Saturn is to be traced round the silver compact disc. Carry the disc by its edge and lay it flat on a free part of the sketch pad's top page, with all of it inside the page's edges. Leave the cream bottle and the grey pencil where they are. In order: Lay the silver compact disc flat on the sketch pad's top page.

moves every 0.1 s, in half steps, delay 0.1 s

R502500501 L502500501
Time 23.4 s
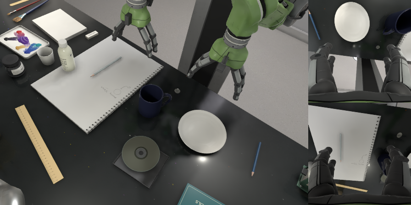C553 R497631411500600500587500450126t518426647i518574647m482574647r482426647e535591475 L559622364500600500413500550126t518574647i518426647m482426647r482574647e612585414

R499496502499488502500t500506500i500494500m500494500r500506500
R497490501496472503500t500512500i500489500m500489500r500511500
R493484496493450505500t500504501i500493502m500493502r500507502 L504498500
R488482487491430509500t500513503i500480504m500480504r500520504e502502501 L507498499497500501500
R486486475491420513500t500500499i500498499m500498499r500502499 L507498499
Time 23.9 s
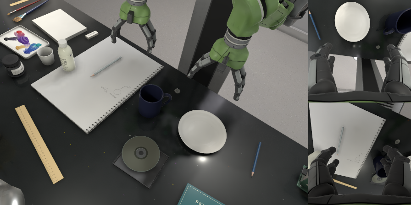C553 R496629410498600496597501477114t518434648i518564648m482564648r482436648e535590475 L560621364500600500413500550126t518574647i518426647m482426647r482574647e612585414

R485490463493418514500t500499498i500502497m500502497r500498497 L508500497497500501500
R489496452494418517500t500498498i500506497m500506497r500494497 L509500496496500503500
R490502441495418518500t500510501i500486501m500486501r500514501 L511500497496500503500
R493506431494418520500t500501500i500501500m500501500r500499500 L513498497496500503500
R494508423495418522500 L513500497496500503500
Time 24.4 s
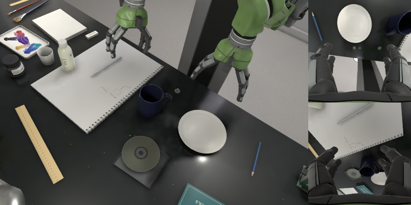C553 R492628397490598486584516552096t518442648i518554648m482554648r482446648e532591471 L562621363498600497413500550126t518574647i518426647m482426647r482574647e614586415

R501512415497418523500 L513500496496500503500
R504514408498418526500 L513500496497500501500
R507518403499420529500 L513500496495500502500
R513522399499422529500 L513500496
R519524397501424530500 L515500497496500503500
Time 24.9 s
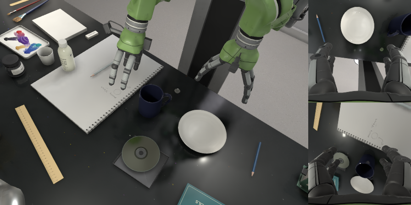C553 R492631374483596476526528592108t518438647i518562647m482562647r482438647e527593459 L565621361496600493413500550126t518574647i518426647m482426647r482574647e616588418

R523526397502428530500 L515498497496500503500
R529528400502430530500 L513498497495500502500
R532528402502432530500 L513500497
R538532405504434531500 L513500497497500501500
R540536408504436531500 L510500498496500503500
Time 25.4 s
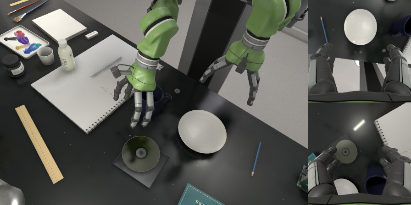C553 R498639343476591465448519584108t518438647i518562647m482562647r482438647e525594442 L569622360494599489413500550126t518574647i518426647m482426647r482574647e618590420

R540542417503444529500 L507500499
R535544432502454526500 L507498499497500501500
R525544456503470517500e509494469 L506498501
R512540481499488506500e504498484 Le500504500
R506528496e502506496 L501500503
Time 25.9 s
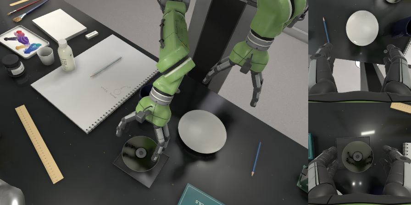C553 R506650325472587459417500556108t518438647i518562647m482562647r482438647e527593428 L571622359493599487413500550126t518574647i518426647m482426647r482574647e619591422

R501512503498500499500
R499500502
hold
hold
hold
hold
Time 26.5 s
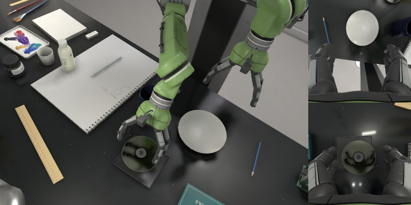C553 R507654324473587458417500555108t518438647i518562647m482562647r482438647e528594427 L571622359493599487413500550126t518574647i518426647m482426647r482574647e619592422

R500496504 L500496504
hold
hold
hold
R497516487
R496532478
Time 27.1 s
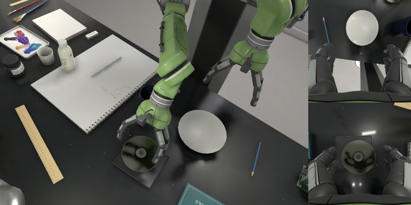C553 R507654324473587458417500555108t518438647i518562647m482562647r482438647e528594428 L571621359493599487413500550126t518574647i518426647m482426647r482574647e619591422

R497534485
R500528496
R501518503
R501510503
hold
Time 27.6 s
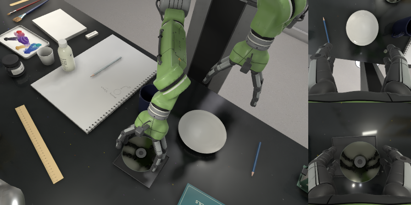C553 R506662321473587458417500555108t518438647i518562647m482562647r482438647e527595423 L571621359493599487413500550126t518574647i518426647m482426647r482574647e619591422

hold
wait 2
R501498503t500503500i500498500m500498500r500502500
R502498505t500509500i500493500m500492500r500508500
Rt500512500i500489500m500489500r500511500
Ri500489500m500489500r500511500
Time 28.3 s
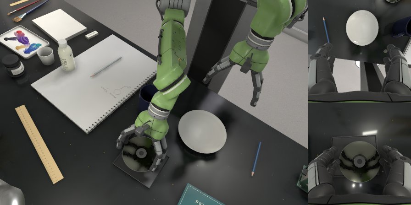C553 R507662321473587458417501555102t518442647i518560647m482559647r482440647e527595424 L571621359493599487413500550126t518574647i518426647m482426647r482574647e619591422

R501498503t500505500i500496500m500501500r500501500
Rt500498500m500499500r500502500
Rt500495500i500496500m500493501r500508501
Rt500498501i500491500m500488501r500511501
hold
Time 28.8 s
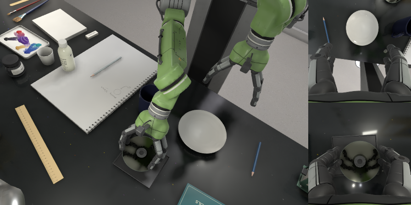C553 R507662322473587458417500555087t518448647i518550647m482557647r482443646e527595424 L571621359493599487413500550126t518574647i518426647m482426647r482574647e619591422

R499494502
R499488502t500501500r500512501
R499478502
R501472503
R501462503
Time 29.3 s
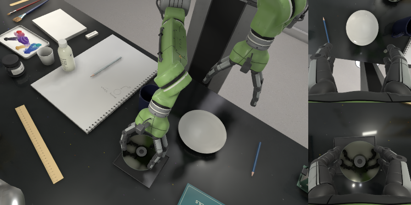C553 R507659322473587458417500555078t518448648i518542647m482557647r482443646e527594424 L571621359493599487413500550126t518574647i518426647m482426647r482574647e619591422

R501456503
R499470502
R499490502
hold
hold
hold
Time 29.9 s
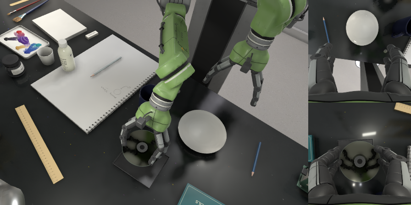C553 R507652322473587458417500555078t518448648i518542647m482557647r482443646e527593425 L571621359493599487413500550126t518574647i518426647m482426647r482574647e619591422

hold
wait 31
R488488514
R472480528
R455482544
R440486559
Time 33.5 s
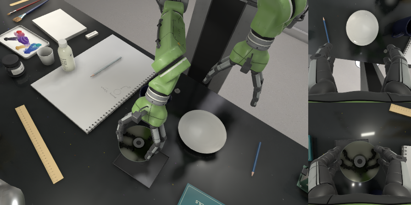C553 R504650324473587458416500555078t518448648i518542647m482557647r482443646e527593428 L571621359493599487413500550126t518574647i518426647m482426647r482574647e619591422

R430490570500502500500
R424492574
R423496575
R423498575
R423502575502502501500
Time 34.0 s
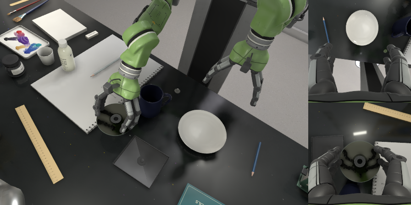C553 R483648345473587458417501555078t518448648i518542647m482557647r482443646e523596443 L571621359493599487413500550126t518574647i518426647m482426647r482574647e619591422

R423504575
R423508575
R426514574501502503500
R436520564
R446526553500502500500
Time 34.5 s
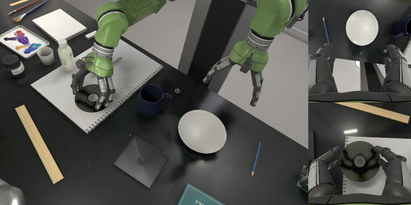C553 R462650365472587459417500556078t518448648i518542647m482557647r482443646e522597455 L571621359493599487413500550126t518574647i518426647m482426647r482574647e619591422

R465536538500502500500
R480538521
R493532510 L502500501
R498524504
R501516503
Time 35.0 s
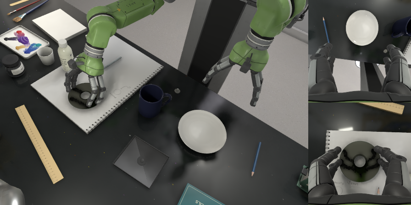C553 R455659372472587459418500557078t518448648i518542647m482557647r482443646e522600457 L571621359493599487413500550126t518574647i518426647m482426647r482574647e619591422

R502508501
R502504501
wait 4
R501498503t500499500i500501500m500490501r500510501
R503496504t500494500i500510501m500497501r500503501
Rt500488499i500520500m500506500r500494500
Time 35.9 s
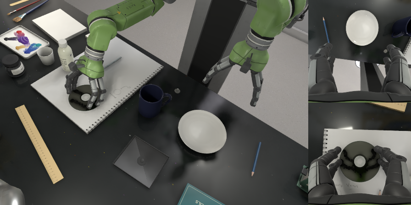C553 R455661372472587459418500557078t518448648i518542647m482557647r482443646e522601457 L571621359493599487413500550126t518574647i518426647m482426647r482574647e619591422

Rt500487499i500521499m500509500r500491500
Rt500492499m500509499r500491499
Rr500495500
Rm500502500r500498500
R501494503
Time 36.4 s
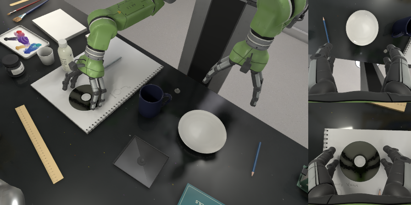C553 R455661372472587459418500557115t518434647i518565647m482565646r482434646e522601457 L571621359493599487413500550126t518574647i518426647m482426647r482574647e619591422

R501484503
R502482501
R500488500
hold
hold
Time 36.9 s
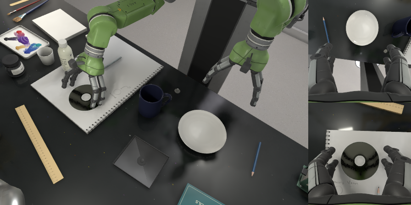C553 R455659373472587459418500557115t518434647i518566646m482566647r482434647e522600457 L571621359493599487413500550126t518574647i518426647m482426647r482574647e619591422

hold
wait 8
R503488504t500496500i500504500m500504500r500496500
R505462507t500493500i500508500m500508500r500492500
R511440514t500493500i500507500
R517426524r500497500
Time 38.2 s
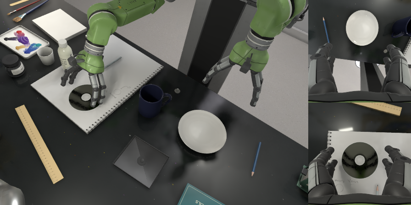C553 R455655373472587459418500557124t518430647i518570646m482571647r482429647e523599458 L571621359493599487413500550126t518574647i518426647m482426647r482574647e619591422

R525420535
R531424545
R532434548
R503504504501500498500
hold
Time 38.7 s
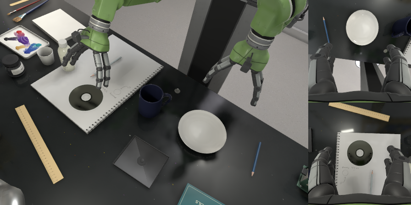C553 R459639379471586458418500557126t518426646i518574646m482574647r482426646e527595463 L571621359493599487413500550126t518574647i518426647m482426647r482574647e619591422

hold
hold
hold
R502498501500500500500
hold
